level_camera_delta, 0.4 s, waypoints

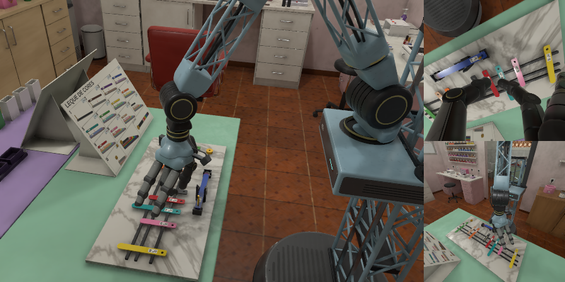R -64 663 741, 0 100 0, -59 0 -81, 12, tips 0 -19 176, 30 124 157, 0 17 178, -30 124 157. Camera 778, 3 56 83, 100 -5 0

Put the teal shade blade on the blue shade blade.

R476509489500451500501t500498500i500500500m500500500r500500500
